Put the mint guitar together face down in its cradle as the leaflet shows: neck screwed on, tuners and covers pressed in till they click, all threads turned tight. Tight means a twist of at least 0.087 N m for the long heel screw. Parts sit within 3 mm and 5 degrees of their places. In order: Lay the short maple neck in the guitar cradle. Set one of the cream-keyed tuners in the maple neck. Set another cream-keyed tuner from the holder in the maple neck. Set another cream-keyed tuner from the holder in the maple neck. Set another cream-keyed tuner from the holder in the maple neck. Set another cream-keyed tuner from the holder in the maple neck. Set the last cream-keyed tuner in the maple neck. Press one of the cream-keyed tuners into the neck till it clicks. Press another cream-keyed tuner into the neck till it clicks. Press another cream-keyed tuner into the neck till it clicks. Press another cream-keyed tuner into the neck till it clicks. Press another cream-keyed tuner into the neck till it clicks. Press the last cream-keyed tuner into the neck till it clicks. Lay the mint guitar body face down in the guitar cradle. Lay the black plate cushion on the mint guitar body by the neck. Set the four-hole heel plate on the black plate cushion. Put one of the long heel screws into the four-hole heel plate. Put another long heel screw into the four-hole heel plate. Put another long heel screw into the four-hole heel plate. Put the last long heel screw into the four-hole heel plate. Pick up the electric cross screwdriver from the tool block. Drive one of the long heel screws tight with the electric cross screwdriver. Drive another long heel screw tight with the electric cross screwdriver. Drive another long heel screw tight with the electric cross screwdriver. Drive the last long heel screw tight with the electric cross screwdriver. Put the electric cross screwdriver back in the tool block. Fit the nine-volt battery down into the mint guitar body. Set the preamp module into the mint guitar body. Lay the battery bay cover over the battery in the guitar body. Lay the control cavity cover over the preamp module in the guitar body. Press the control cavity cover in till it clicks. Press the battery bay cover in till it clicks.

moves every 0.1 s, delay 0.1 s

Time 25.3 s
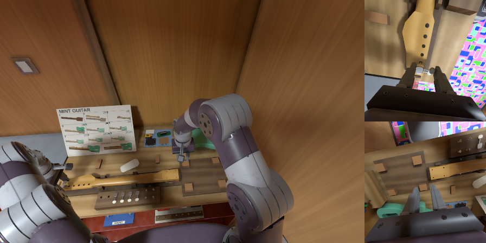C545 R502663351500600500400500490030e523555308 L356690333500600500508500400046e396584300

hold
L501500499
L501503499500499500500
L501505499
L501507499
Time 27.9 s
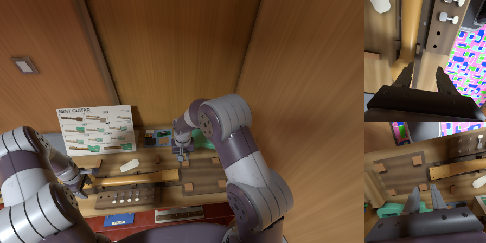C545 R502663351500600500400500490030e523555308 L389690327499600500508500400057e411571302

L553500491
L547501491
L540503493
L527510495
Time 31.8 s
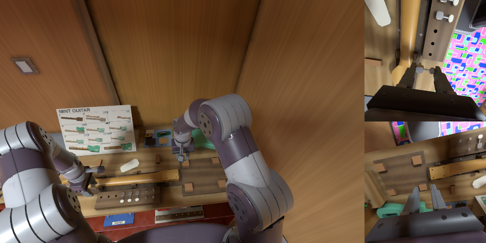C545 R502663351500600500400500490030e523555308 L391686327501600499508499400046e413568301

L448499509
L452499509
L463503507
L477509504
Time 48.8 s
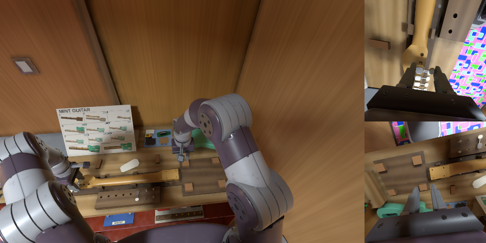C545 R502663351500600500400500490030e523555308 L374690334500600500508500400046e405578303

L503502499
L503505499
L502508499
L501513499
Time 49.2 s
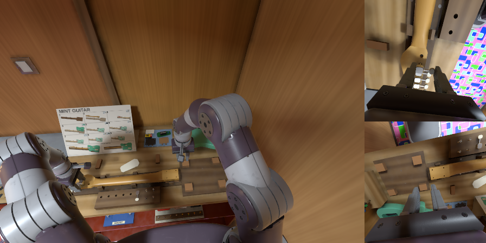C545 R502663351500600500400500490030e523555308 L375692334500600500508500400046e405579303

L501516499
L501511499
hold
hold
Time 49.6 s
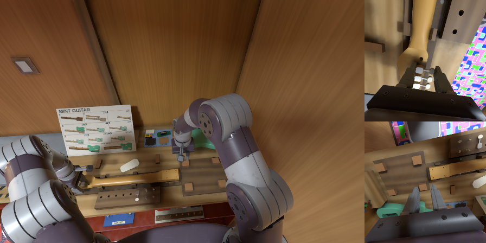C545 R502663351500600500400500490030e523555308 L375697334500600500508500400046e404583305

L501499499500500501511
hold
L501499499500500500500
hold
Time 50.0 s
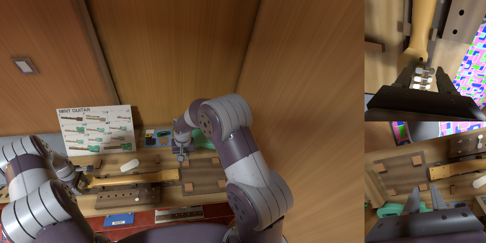C545 R502663351500600500400500490030e523555308 L375697334499600500508500400057e404583305

L501496499
L502486499
L505477499
L514479498
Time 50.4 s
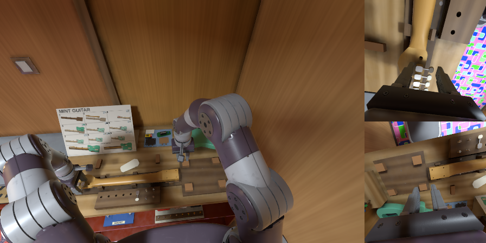C545 R502663351500600500400500490030e523555308 L375694334500600500508500400057e404581304

L525487496
L537495494
L546499493
L551499493
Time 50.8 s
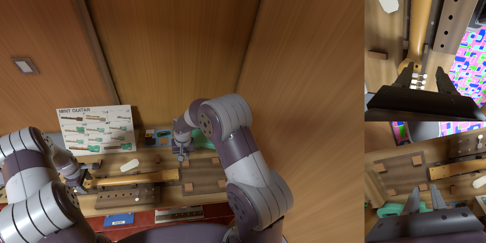C545 R502663351500600500400500490030e523555308 L387689333499600500508500400057e410574303

L553499492
L553500492
L552500492
L552500492
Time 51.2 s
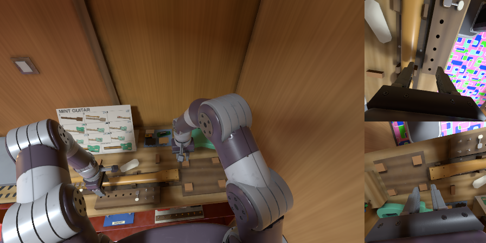C545 R502663351500600500400500490030e523555308 L409690330499600500508500400057e422568305

L552500493
L552500493
L551500492
L546502493
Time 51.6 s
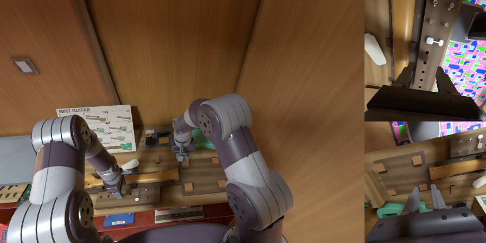C545 R502663351500600500400500490030e523555308 L431690327499600500508500400057e436566306

L538504495
L524510497
L513515498
L505511499
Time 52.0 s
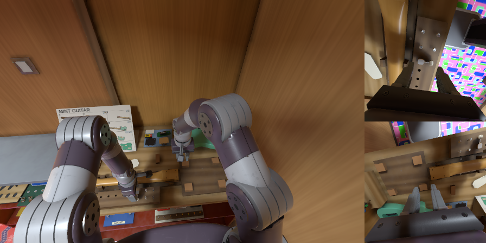C545 R502663351500600500400500490030e522555309 L444693325499600500508500400057e446567308

hold
hold
hold
hold
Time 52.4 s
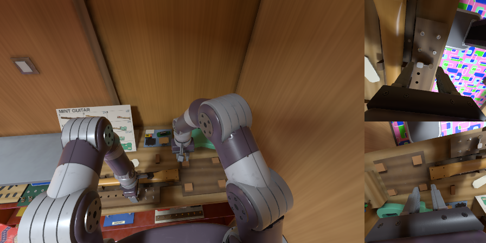C545 R502663351500600500400500490030e523555308 L445695325500600500508500400057e447569309

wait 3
L500499499
hold
hold
L500506500
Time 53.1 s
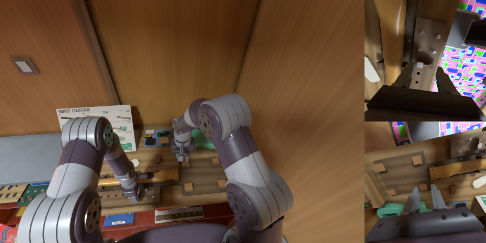C545 R502663351500600500400500490030e523555308 L445695325500600500508500400057e447569309

L500512500
L500514500
L500513499
L500508499
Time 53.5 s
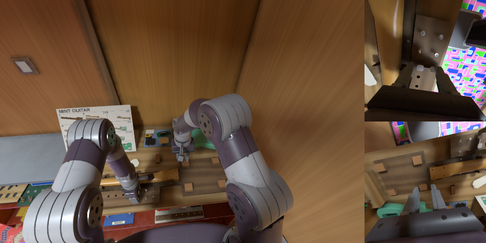C545 R502663351500600500400500490030e523555308 L445699325500600500508500400057e446573312

hold
hold
hold
L500499499500500500479
hold
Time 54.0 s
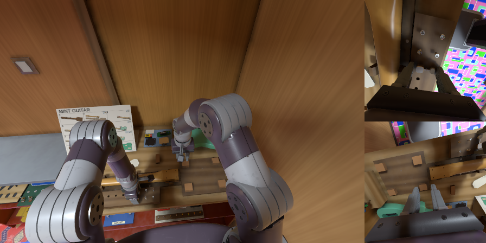C545 R502663351500600500400500490030e523555308 L445702325500600500508500400057e446575313

hold
hold
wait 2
L501492499
L501479499
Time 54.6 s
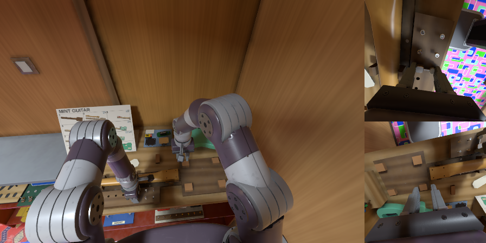C545 R502663351500600500400500490030e523555308 L445701325500600500508500400046e446575313

L500469499
L498466499
L490472500
L478484502
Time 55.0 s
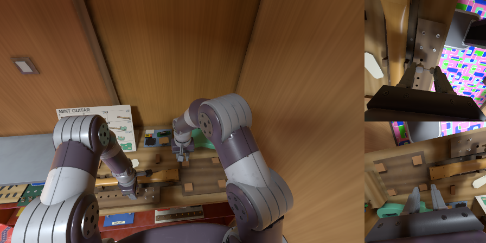C545 R502663351500600500400500490030e522555308 L444689325500600500508500400046e446565307

L465493505
L455497507
L449499507
L448500506
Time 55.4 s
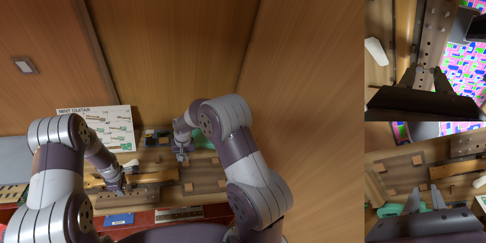C545 R502663351500600500400500490030e523555308 L428686328501600500508500400046e437563304

L447499506
L447499507
L447499507
L446499507
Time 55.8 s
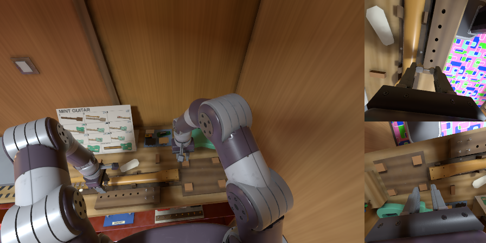C545 R502663351500600500400500490030e523555308 L405686331501600500508499400046e424566303

L449499507
L454499506
L465503505
L480509503
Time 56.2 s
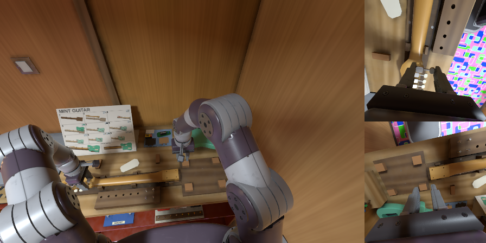C545 R502663351500600500400500490030e523555308 L385686334501600499508499400046e412571303

L490509501501500501500
L497505500
hold
hold
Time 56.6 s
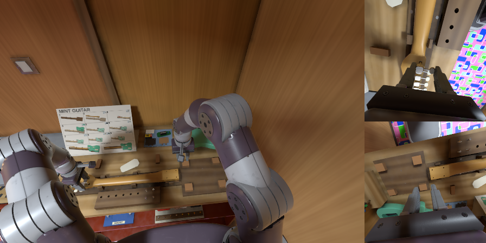C545 R502663351500600500400500490030e523555308 L380690335500600500508500400046e408576303

L501498499
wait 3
L501501499
L501503499
L501505500
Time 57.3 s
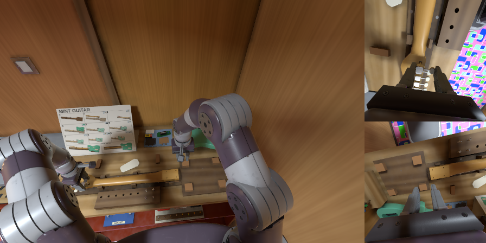C545 R502663351500600500400500490030e523555308 L380690335500600500508500400046e408576304

L501507500
L501512499
L501516499
L501511499
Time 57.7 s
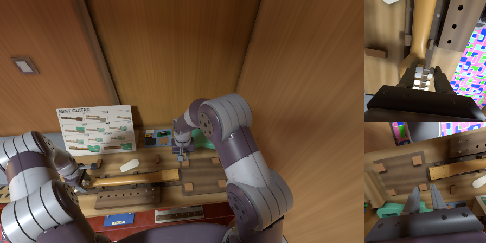C545 R502663351500600500400500490030e523555308 L380694335500600500508500400046e407579305

hold
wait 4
L502498499
hold
hold
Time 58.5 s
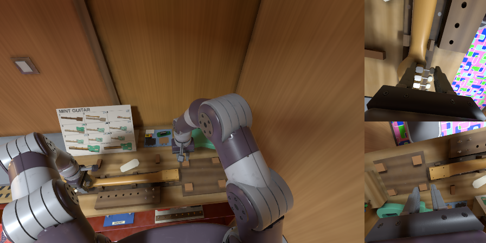C545 R502663351500600500400500490030e523555308 L381697335500600500508500400046e407581305

R495510499 L502498499500500500511
R488522499 L502496499
R483531499 L501489500
R480536498 L500482500
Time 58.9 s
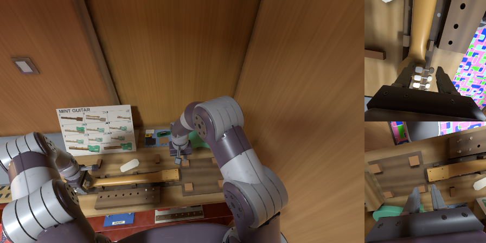C545 R499667351500600500400500490030e520558311 L381696335500600500508500400057e407581306

R479538498 L501485499
R480536498501500501500
R484529498
R488521499
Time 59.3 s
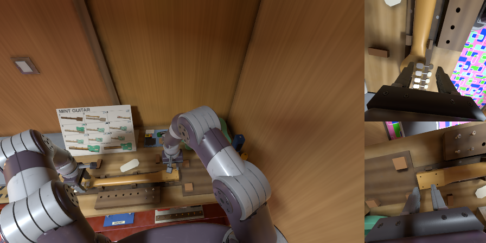C545 R489685351501600500400501490030e512570317 L381692335500600500508500400057e408577304

R494511499
R499503499
hold
hold
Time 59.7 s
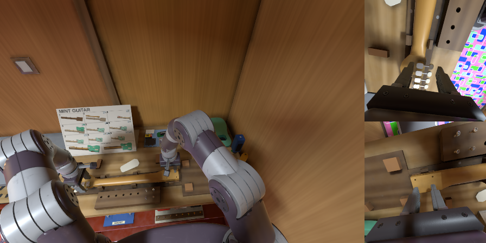C545 R487689351500600500400500490030e509574318 L381692335500600500508500400057e408577304

R500505500 L500500501500500500460
R500512500 L500501504500500500460
R500515500 L500501505500500500460
R500514500 L501501505500500500483
